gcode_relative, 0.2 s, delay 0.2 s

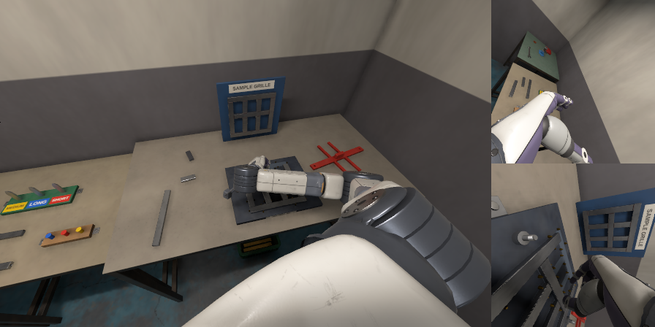R 431 -392 62, -24 -63 -74, 94 -35 0, 15, tips 15 26 125, 15 67 126, 6 44 67, -10 42 59, -22 41 54. L 572 182 463, 85 -51 -10, -48 -85 20, 96, tips 15 12 123, 21 -106 124, 4 -106 125, -13 -107 122, -28 -104 102. Base. Head -37 48. Camera 113 -47 645, 54 -40 -74, -60 -80 0

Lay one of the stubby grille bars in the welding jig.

T1 G91 G1 X25.6 Y14.3 Z3.6 A-0.1 B-0.1 C8.0 S21.3
T1 M100 (middle) 0.0 -0.1 1.4
T1 M100 (ring) 0.1 -0.9 0.6
T1 M100 (little) 0.9 -0.9 0.9
